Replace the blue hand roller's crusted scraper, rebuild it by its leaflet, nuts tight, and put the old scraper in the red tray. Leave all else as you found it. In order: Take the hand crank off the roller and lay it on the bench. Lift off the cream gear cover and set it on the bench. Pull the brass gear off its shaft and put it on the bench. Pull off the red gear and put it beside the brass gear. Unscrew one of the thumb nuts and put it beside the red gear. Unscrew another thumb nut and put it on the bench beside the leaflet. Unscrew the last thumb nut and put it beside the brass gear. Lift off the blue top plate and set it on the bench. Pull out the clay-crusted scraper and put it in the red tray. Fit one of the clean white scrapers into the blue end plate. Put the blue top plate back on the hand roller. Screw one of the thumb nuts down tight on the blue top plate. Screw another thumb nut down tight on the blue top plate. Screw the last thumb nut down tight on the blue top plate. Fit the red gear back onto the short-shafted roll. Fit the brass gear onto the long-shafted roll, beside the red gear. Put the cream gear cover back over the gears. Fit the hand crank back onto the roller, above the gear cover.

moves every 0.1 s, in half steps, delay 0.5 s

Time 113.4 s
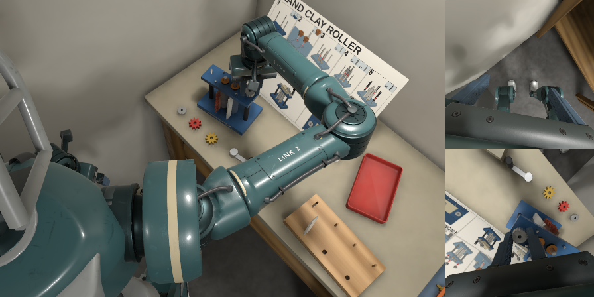C564 R522709392500600500401500487028e555640325 L411745342502599517599500486110e365717279

hold
hold
hold
R503484499500510500500
R508468496500524500500
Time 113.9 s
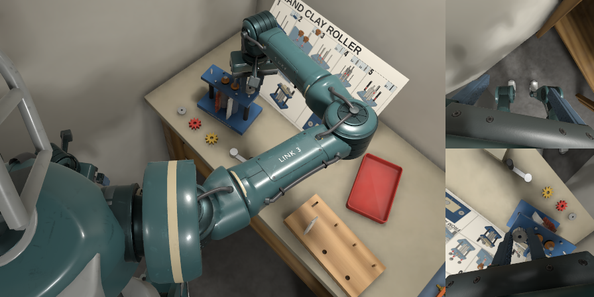C564 R522704392500600500401500487028e555639325 L411745342502599517599500486110e365717279

R510470495500536500500e504484489
R513486492500544500500
R516500491500558500500
R521508488500572500500
R524518487500586500500
R526526488500596500500
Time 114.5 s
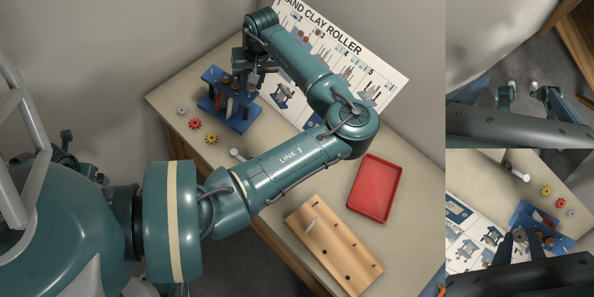C564 R523701392500600500400500494028e556639324 L411745342502599517599500486110e365717279

R526536486500602500500
R526542488500604500500
R526548488500604500500
R526554488500604500500e505506493
R524558487500602500500
